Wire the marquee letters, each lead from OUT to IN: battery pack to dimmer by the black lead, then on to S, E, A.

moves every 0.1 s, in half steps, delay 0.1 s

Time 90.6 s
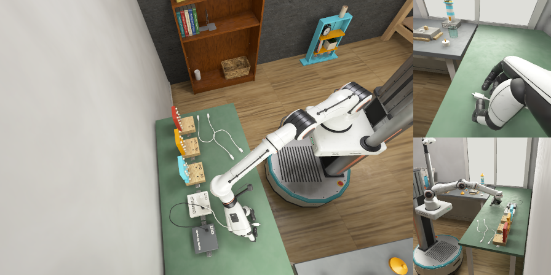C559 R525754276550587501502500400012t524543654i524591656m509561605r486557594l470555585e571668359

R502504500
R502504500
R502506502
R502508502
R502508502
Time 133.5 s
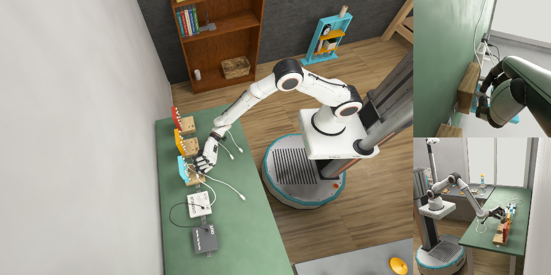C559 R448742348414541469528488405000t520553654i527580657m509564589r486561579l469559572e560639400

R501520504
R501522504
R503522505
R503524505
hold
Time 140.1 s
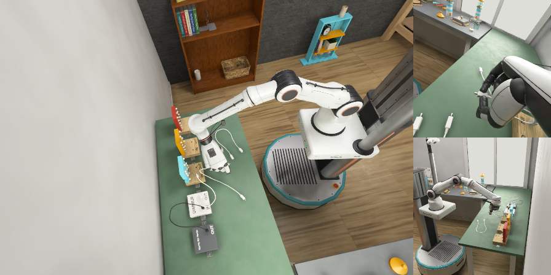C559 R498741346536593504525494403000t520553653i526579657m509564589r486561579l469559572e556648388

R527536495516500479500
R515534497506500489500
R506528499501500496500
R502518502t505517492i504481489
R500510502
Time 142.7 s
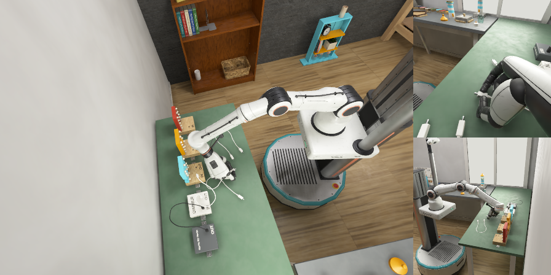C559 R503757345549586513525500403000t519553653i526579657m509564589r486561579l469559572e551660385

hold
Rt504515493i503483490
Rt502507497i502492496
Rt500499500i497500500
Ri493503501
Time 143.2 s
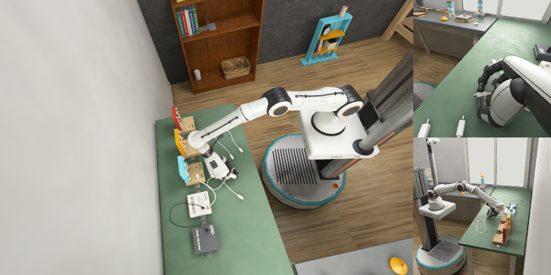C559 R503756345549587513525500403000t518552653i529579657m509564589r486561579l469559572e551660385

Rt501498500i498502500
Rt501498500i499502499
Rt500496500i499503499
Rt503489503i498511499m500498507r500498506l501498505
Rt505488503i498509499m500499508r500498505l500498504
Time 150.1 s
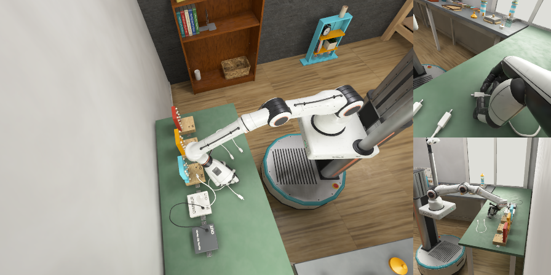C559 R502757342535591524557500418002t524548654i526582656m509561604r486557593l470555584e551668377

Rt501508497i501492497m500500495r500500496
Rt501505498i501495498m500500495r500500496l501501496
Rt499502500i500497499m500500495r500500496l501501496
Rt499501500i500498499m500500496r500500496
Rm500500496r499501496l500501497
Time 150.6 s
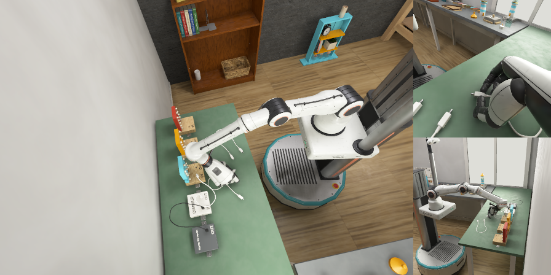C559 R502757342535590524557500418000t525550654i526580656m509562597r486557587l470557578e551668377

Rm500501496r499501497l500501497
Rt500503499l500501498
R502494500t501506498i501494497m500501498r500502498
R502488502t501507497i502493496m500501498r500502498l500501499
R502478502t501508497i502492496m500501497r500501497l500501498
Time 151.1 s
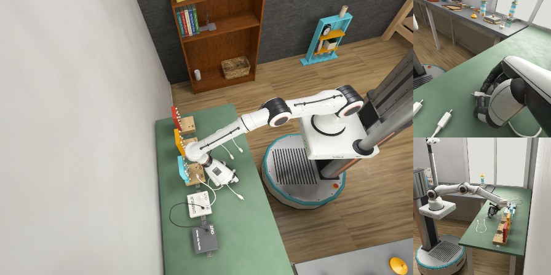C559 R502756342535591524557500418000t525550653i526580656m509563592r486559583l469558575e551667377

R497468504495500503500r500501497
R487456506486502510500t500507498r499502498
R474444511478504518500t500508498i501491496m500500499r499502498l500500499
R458438517471506527500t500509496i501489494
R446438519465506536500t500511495i502487493
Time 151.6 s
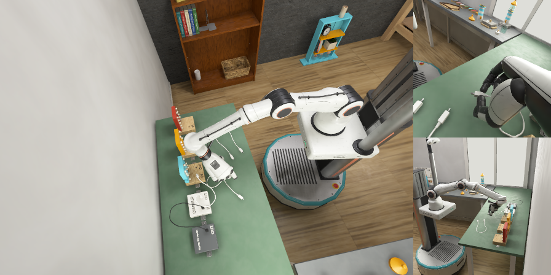C559 R495745343523597509555495417000t525551654i526580656m509564589r485561580l469559572e554654382

R439446522462508544500t500509496i502489494
R439454523461510546500t500511495i502487493
R438464525465512548500t501513495i503485492
R437470523466512551500t501515494i504484491
R436476519468512551500t501516492i504482489
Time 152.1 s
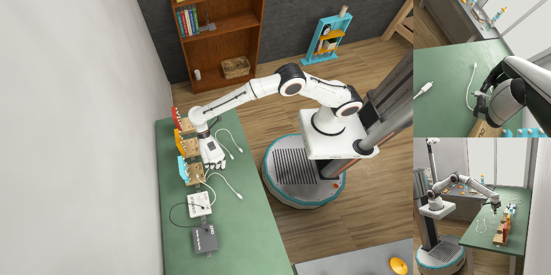C559 R476733347480595476551489415000t526552654i528580657m509564589r485561579l468559572e562635395

R436482517470514552500
R439490513473514550500t501518492i500481489
R442496508477512547500
R447504503480510543500
R454508498483508538500
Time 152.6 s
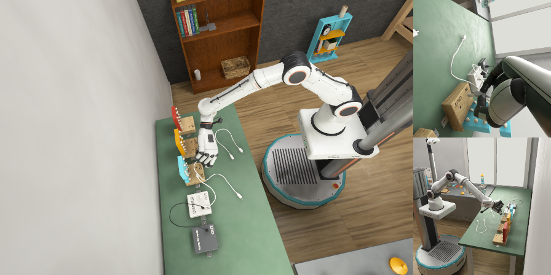C559 R457730348440570461546490412000t524552654i526579657m509564589r485561579l468559572e565632401

R464514496488508530500
R473516491492506523500
R483516491495504515500
R493518495497502508500
R500514500t502516493i504482489
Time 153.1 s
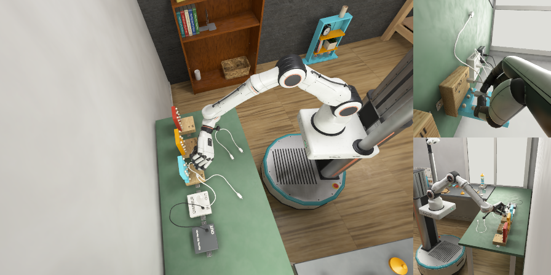C559 R449733347427555460544492410000t524552654i526579657m509564589r485561579l468559572e562636401

R504512501t502511495i503486492m500501499r500501499l500501499
R504508501t501507497i502490494m500501498r500501498
R504506501m500500499r500501499
Rl501499500
Rm500500501
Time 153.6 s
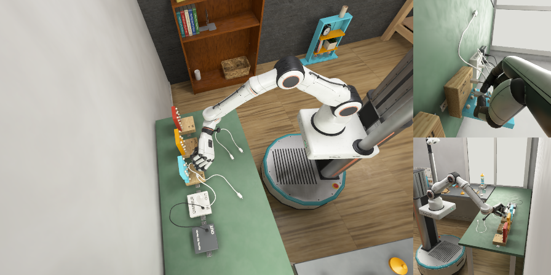C559 R449736347427554459544492410000t525551654i526579657m509564588r486562578l468560571e561637401

hold
hold
hold
hold
hold
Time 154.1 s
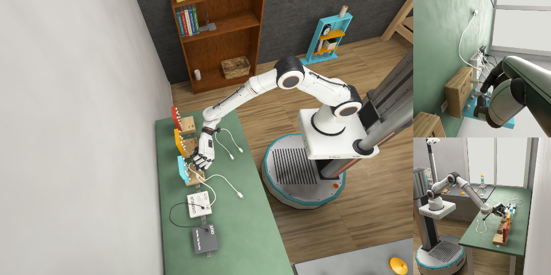C559 R449736347427555459544492410000t525551654i526579656m509564589r486562578l468559571e561637401

hold
hold
hold
hold
hold
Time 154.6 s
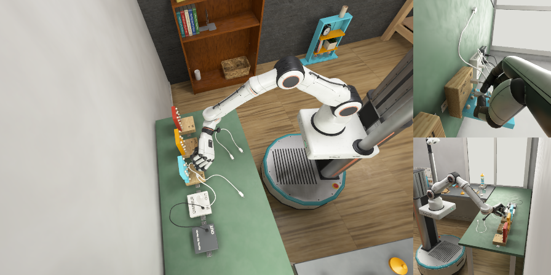C559 R449736347427555459544492410000t525551654i526579656m509564589r486562578l468559571e561637401

hold
R502504500497500506500i502489494r500500501l501500501
R502508502494500513500t501509497
R504512503493500515500t501510496i502488493
R501510504491500517500t501509497i502489494
R502512502491500517500
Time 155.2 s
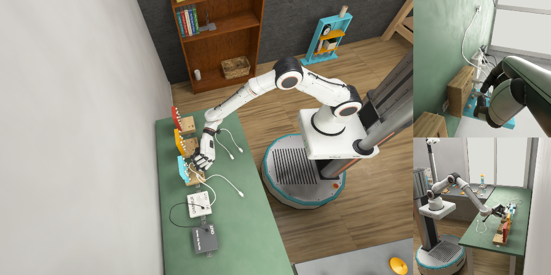C559 R449737347422546457544492411000t525551654i526579656m509564589r486561580l469559572e560639402

R502514502493502515500t501510496i502488493
R502510502
R504510503t501509497
R504510501
R502510500
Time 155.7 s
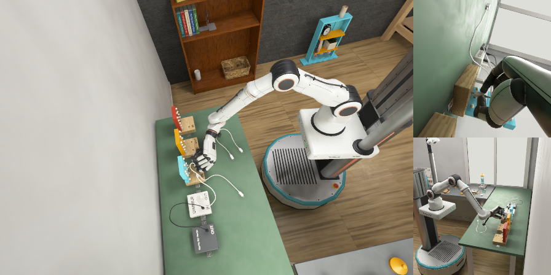C559 R449740347418538456544492411000t524551654i526579656m509564589r486561580l469559572e558642402

R502508500t502511496i503487492
R502506500t502514495i503484491
Rt503516493i504482489
Rt503518492i504480488
R502504500498500500500t504521490i505478485
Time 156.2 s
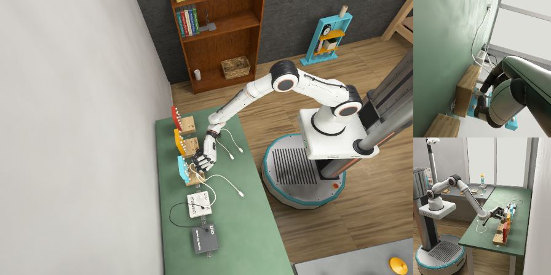C559 R449741347418538457544493411000t524552654i526579656m509564589r486561580l469559572e558642402

R500506502494500499500
R499508506491500496500
R499510506491500496500
R499512504494500497500
R502514502
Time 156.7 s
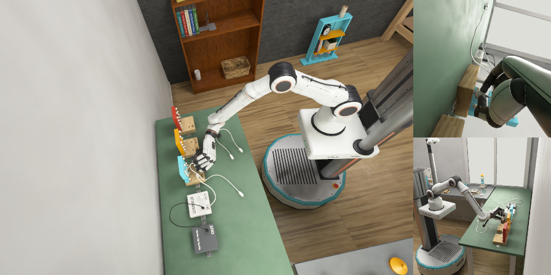C559 R448742348419537454544486411000t524552654i526579656m509564589r486561580l469559572e556645403

R502516502
R502518502
R502518500
R502514500
R502518500
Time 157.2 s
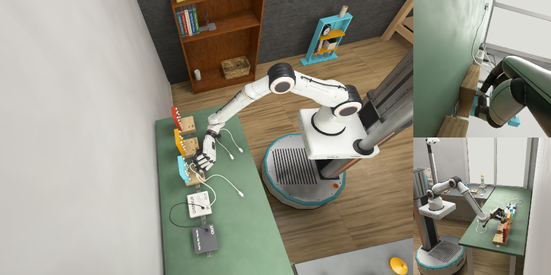C559 R448743348419537454544486411000t523553653i526579656m509564589r486561580l469559572e556646403

hold
Rt505521490i505478487
hold
hold
R500514500502500500500
R498514500
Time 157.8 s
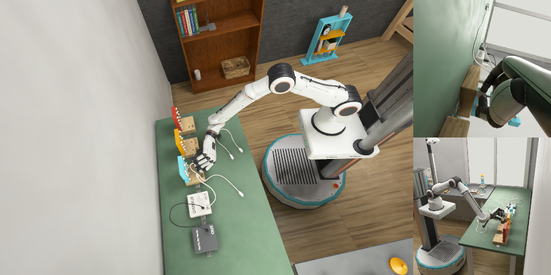C559 R449743348419537454544487411000t522553653i526580656m509564589r486561580l469559572e556646403

R496514497504500501500
hold
R496514497502500500500
hold
hold
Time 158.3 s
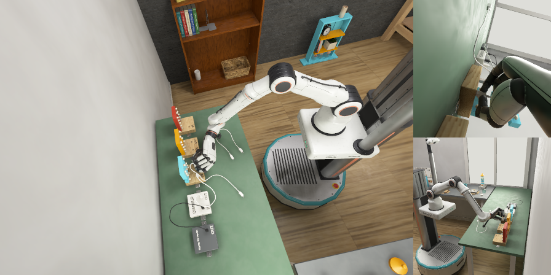C559 R448743348419538455544488411000t522553653i526579656m509564589r486561580l469559572e556645403

hold
R500516498502500502500
hold
R502516498502500500500
R504516499502500500500
R504516499504500501500
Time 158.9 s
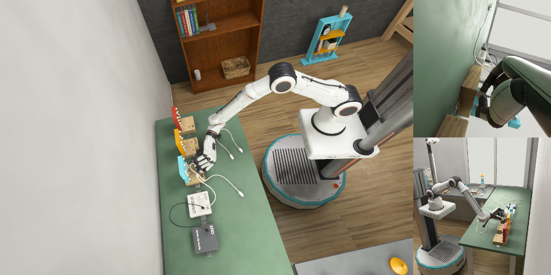C559 R449743348418537456544490411000t521553653i526579656m509564589r486561580l469559572e557645403

R506516499
hold
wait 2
R502516500
R500516500498498500500
R498516500
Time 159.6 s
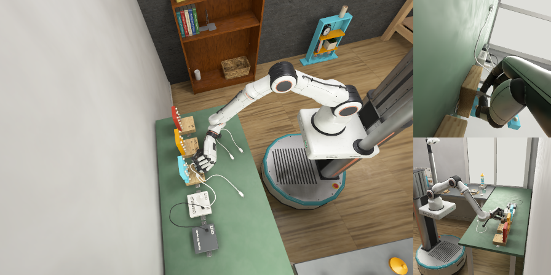C559 R449743348418537456544491411000t521553653i526580657m509564589r486561580l469559572e557645403

R496516499498500498500
hold
hold
R500504500
R502496500t505515493i504483491
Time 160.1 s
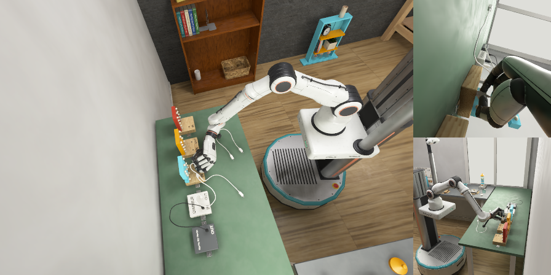C559 R449743348419538455544490411000t521553653i526580656m509564589r486561580l469559572e557645403

R502496500t501505498i501494497
Rt498500500i496500500
Rt498499500i492502500
Rt500498499i498502499
R500496500t500498499i499502499
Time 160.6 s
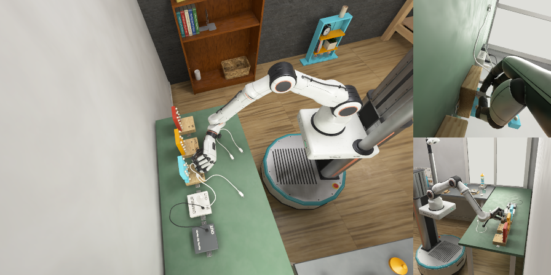C559 R449743348419538455544489411001t520551653i526581657m509564589r486561580l469559572e557644403

Rt500497500i499503499
R502498500498500500500
Rt501499501i499503500m500499505r500498503l501498503
Rt503500501i500502500m500497510r500498504l501497504
Rt503500501m500497511r500497509l501497508
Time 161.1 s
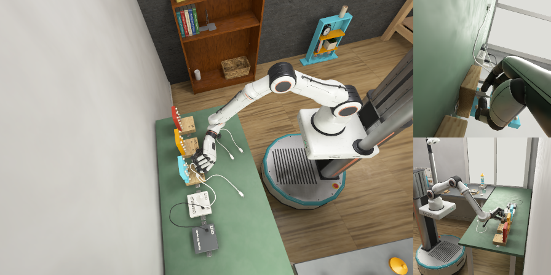C559 R449743348419538455544489411005t521548653i525586656m509563592r486560582l469558574e557645403

Rm500499509r500499506l500499505
Rm500500503r500500505l500499503
R502496502t501499500m500500503r500500503l501500502
Rm499500503r500500503l501500502
Rr500500503l501500502
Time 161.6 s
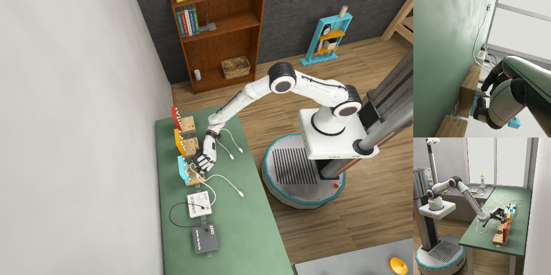C559 R449743348419538455544489411005t524548654i525586656m509561603r486558590l470556581e557645403

R502498500m500501502r500499502l500500503
R502498500505500497500m500501501r500499502
R504496501507500495500
R504494501507500493500
R504496501510498492500
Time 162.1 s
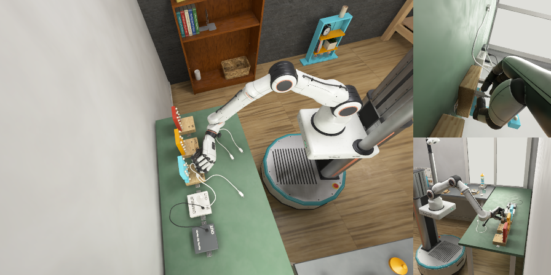C559 R449743348420542456544491411006t524547654i525587656m509562605r486557594l469556584e558643403

R502494500510498492500
R504494501507500493500
R504496501505500495500
hold
hold
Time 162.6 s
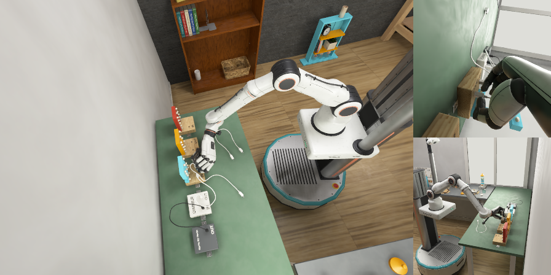C559 R449742348423549458545494411006t524547654i525587656m509562605r486557594l469556585e559641402

Rt500502500i500497500
Rt500505500i500495500
hold
Rt500499500i501495500
Ri501495500
Ri500499500
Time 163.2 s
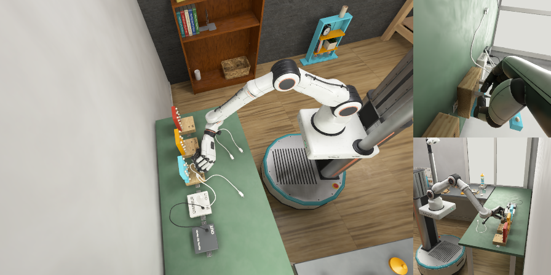C559 R449742348423549458545494411001t524549654i526581657m509562605r486557594l469556585e559641402

Rt501508497i501494496m500500498r500500498l501500498
Rt502517493i503486491m500500495r500500496l501501496
Rt503522490i504481488r500500496
Rm500500495r500500496l501501496
Rt503521490i504479488m500500496r500500496l501501497
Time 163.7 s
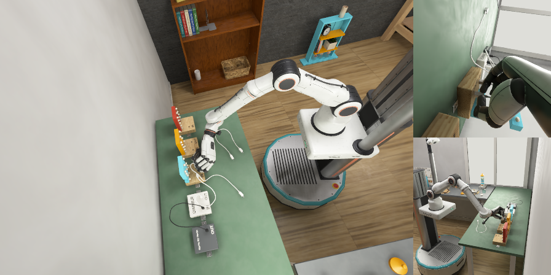C559 R449743348423549458545494411000t524552653i526580656m509562600r486557590l470557581e559641402

Rm500500496r500500496l501501497
Rm500500496r500501496l500501497
R500498500m500500496r500501496l500501497
R500500500m500500496r499501496l500501497
Rm500501496r499501497l500501497
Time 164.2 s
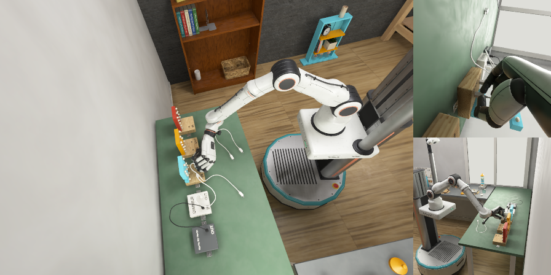C559 R449743348423549458545494411000t524551654i526579657m509562593r486558583l470558575e559641402

R502504500
R502508500m500502498r500502498
R502512500
R502514500
hold
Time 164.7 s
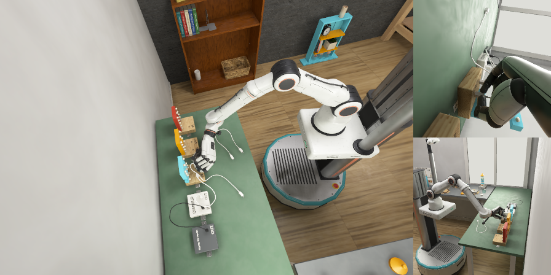C559 R449743348423548458545494411000t524552654i526580657m509564589r486560580l469559573e559641402

hold
hold
R502502498
R502496500
R502494500
hold
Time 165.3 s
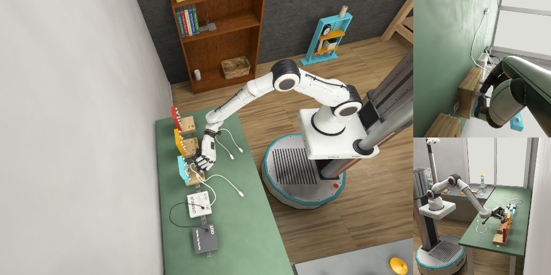C559 R450743348423549458544494411000t523552654i526580657m509564589r486560580l469559573e559641402

hold
Rt503516492i503484490
R502498500500500500500t501506498i501494497
Rt500499500i500501500
R502496500
Rt500498500i500502500
R504496503t500498500i500502500
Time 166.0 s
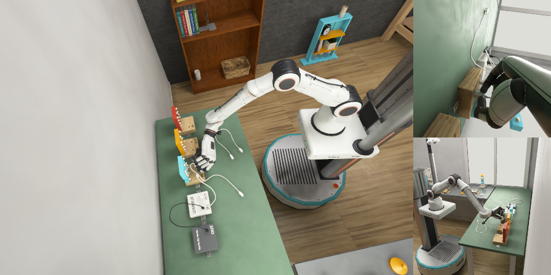C559 R450742348423549458544494411001t524550654i526581657m509564589r486560580l469559573e559640402

R508496503t500494500i499507499m500499502r500499502l500499502
R511498506t500491500i499509499m500499508r500498506l500498505
R519494509t500495500m500497511r500499505l500498504
R528486515m500499510r500498509l502497505
R537474523m500500507r500499507l501498505
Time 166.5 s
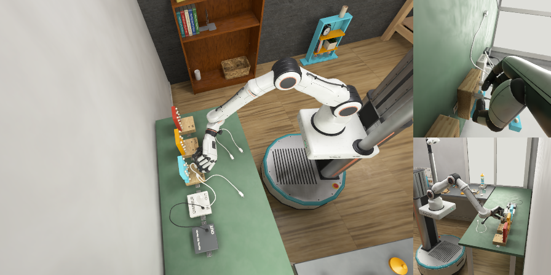C559 R453741349423549458544494411013t524542654i525591656m509562599r486558586l469557577e561637403

R542466526m500500503r500499506l501498504
R553458520498506487500m500500503l500500503
R563454509493514470500i500499500r500500502l500500502
R566460496491522458500t501501500l500501502
R562472483493526450500
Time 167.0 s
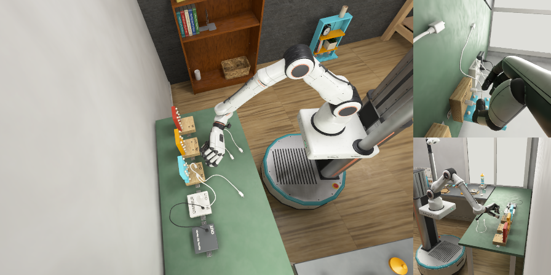C559 R467732354428558462536485408013t524542654i525591656m509562605r486557593l470555583e573623403

R556484470493526448500
R555488463491526448500
R555494457493526448500
R553498455493526450500
R551502452493528450500
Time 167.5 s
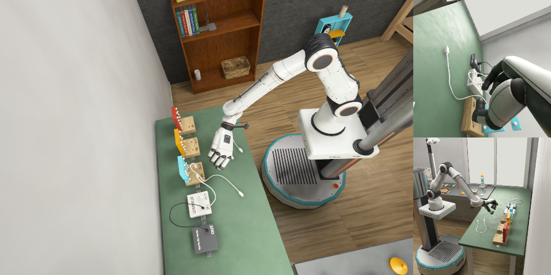C559 R483731345455585473500469405012t525543654i525590656m509562605r486557594l470555584e583614397

R552506450493528450500
R550508450493528450500
R550512450493530450500
R548514450494530452500
R548516450494530452500
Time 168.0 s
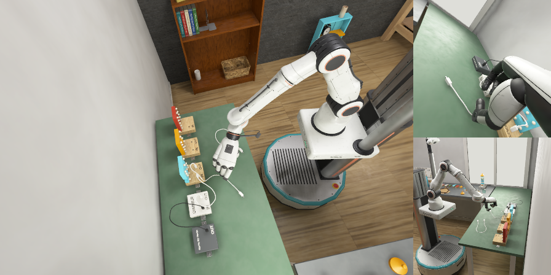C559 R499735330495596474456475414012t525543654i525590656m509562605r486557594l470555584e587612391

R545522453494530454500
R540526457492532454500
R533530465493532458500
R525530474494528464500
R518530481495522473500
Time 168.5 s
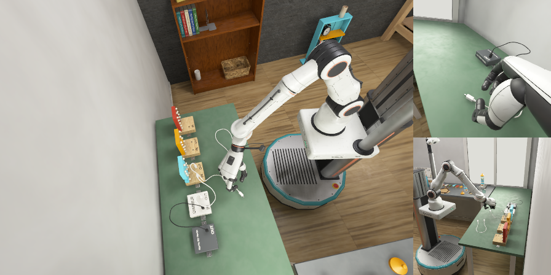C559 R510742319524591466429493430012t525543654i525590656m509562605r486557594l470555584e584615386

R511530486496518479500
R503528492
R498526498498504498500
R498518502500500502500
R500510502
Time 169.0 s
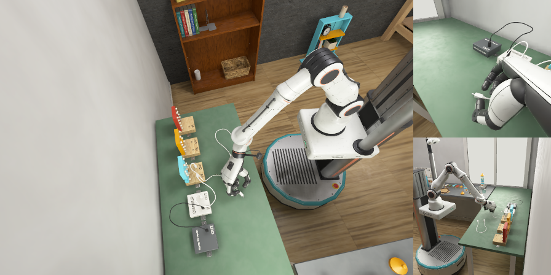C559 R512750316532586461421501438012t525543654i525590656m509562605r486557594l470555584e579619384

hold
hold
hold
R500500500
R501502496
R501504494500500502500
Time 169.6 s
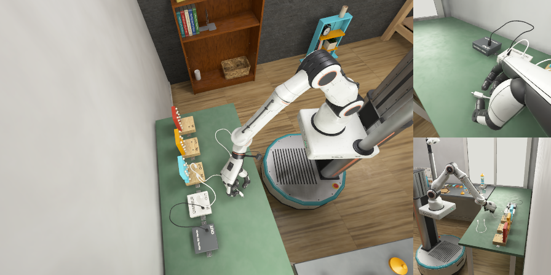C559 R511751315532587461422501438012t525543654i525590656m509562605r486557594l470555584e578620383

R501502494
R501502496
R499502496
R499504496
R501504496
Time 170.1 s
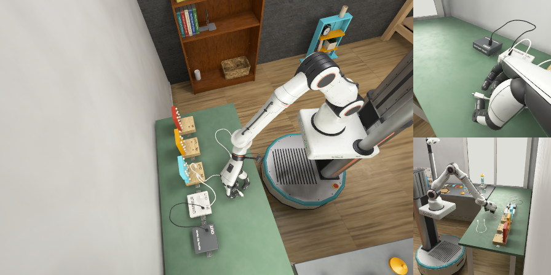C559 R511753314531587461422500438012t525543654i525590656m509562605r486557594l470555584e577621382

R500504498
R500504500
R500506502
R500508502
R500506502
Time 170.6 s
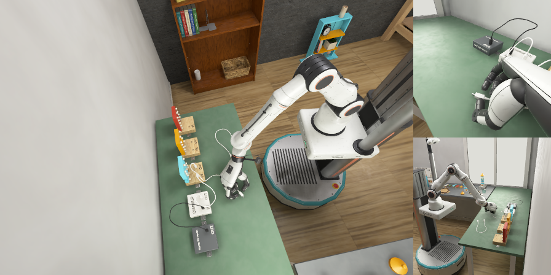C559 R510755313531587461422500438012t525543654i525590656m509562605r486557594l470555584e576623381

R502506500
R504506501
R504508503
R502508502
R502498502
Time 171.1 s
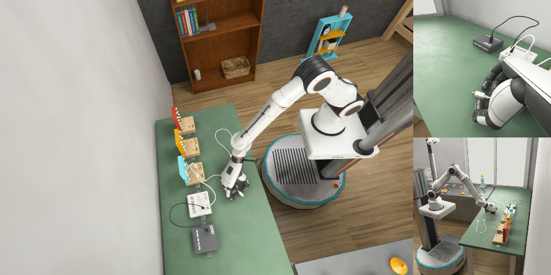C559 R510757313531587461422500438011t525543654i525590656m509562605r486557594l470555584e575624381

Rt499500501
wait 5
Rt500502500i500498501
Rt500505500i500496500
Ri500495500
Ri501495500
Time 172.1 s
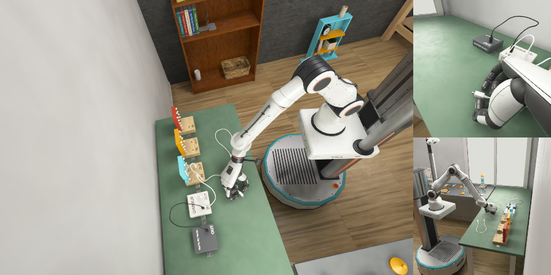C559 R510757313531587461422500438007t525546655i525587656m509562605r486557594l470555584e575623381

Rt500502500i501495500
Rt499502500i500495500
Rt499503500i500495500
Rt499503500i500495500
Rt500499500i500499500
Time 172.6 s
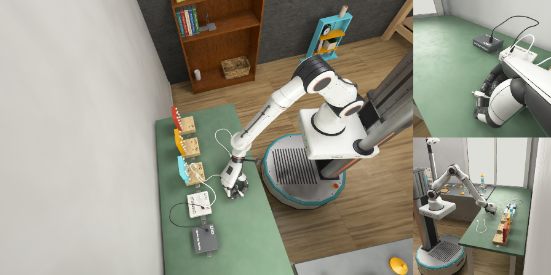C559 R510757313531587461422500438000t525549655i526581657m509562605r486557594l470555584e575623381

Rt500502498i500498498m500500499r500500498l501500499
Rt501505497i501495496m500499495r500500496l501501496
Rr500500496
Rt500503499i500498499m500500495r500500496l501501496
Rt500502500i500498500m500500495r500500496l500501497
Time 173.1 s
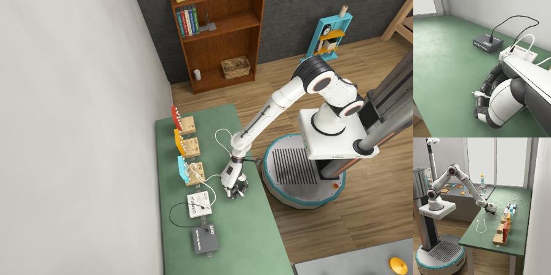C559 R510757313531587461422500438000t525550653i526579656m509561601r486557590l470556581e575623381

Rr500500496l500501497
Rm500500496r500501496l500501497
Rt500503499i500496498m500501497l500501497
Rt501504499i501496498r499502498
R502494500498500500500t501507498i501493497m500501498r499502498
